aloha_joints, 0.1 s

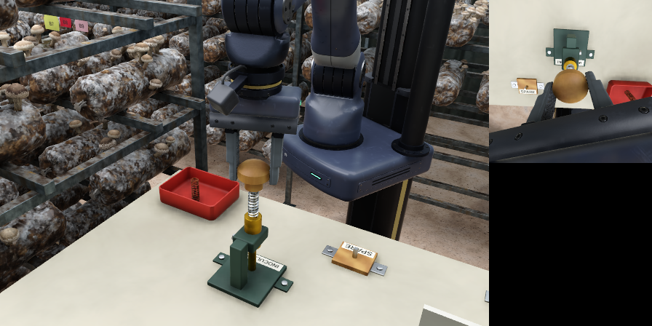R joints -36 40 56 0 84 168, 500 316 183, 0 -1 -100, 74 -67 0, 45. Torso joints 478. Camera 790 758 492, -46 -74 -49, -85 52 1
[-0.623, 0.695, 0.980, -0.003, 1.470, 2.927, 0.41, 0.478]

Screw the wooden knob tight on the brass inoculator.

[-0.627, 0.694, 0.981, -0.012, 1.468, 2.922, 0.32, 0.478]
